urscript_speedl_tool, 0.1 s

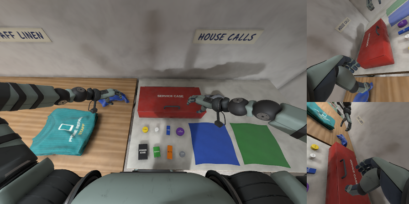R 219 485 302, -19 97 18, -70 -26 66, 52, tips 12 7 104, 18 72 105, 3 72 105, -11 73 102. L -229 523 376, 17 97 14, -76 23 -61, 49, tips 12 -8 104, 18 -70 105, 3 -70 105, -11 -71 102. Base. Head 0 55. Camera 1517, 0 82 57, 100 0 0

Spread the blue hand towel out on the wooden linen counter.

speedl(in_tool([0.000, 0.000, 0.000, 0.00, 0.00, 0.00]), a=5) # right
rq_move(89) # right
set_thumb([0.000, 0.000, 0.000]) # right
set_index([0.000, 0.000, 0.000]) # right
set_middle([0.000, 0.000, 0.000]) # right
set_ring([0.000, 0.000, 0.000]) # right
speedl(in_tool([-0.078, -0.043, 0.122, 0.10, 0.03, 0.11]), a=5) # left
rq_move(94) # left
set_thumb([0.000, 0.000, 0.000]) # left
set_index([0.000, 0.000, 0.000]) # left
set_middle([0.000, 0.000, 0.000]) # left
set_ring([0.000, 0.000, 0.000]) # left
set_base([0.000, 0.000, 0.00])
set_head([0.00, 0.00])
